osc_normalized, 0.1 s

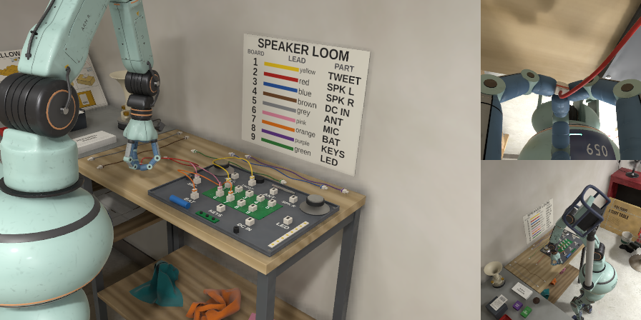R 300 120 53, -16 -4 -99, -28 -96 8, 3, tips 0 -13 133, 6 10 132, -5 2 130. Base. Camera -412 -900 603, 69 61 -39, 67 -74 2

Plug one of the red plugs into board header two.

[-0.026, 0.008, -0.088, 0.003, 0.007, -0.003, 1.00, 0.000, 0.000, 0.000, 0.000, 0.000, 0.000, 0.000, 0.000, 0.000, 0.000, 0.000, 0.000]
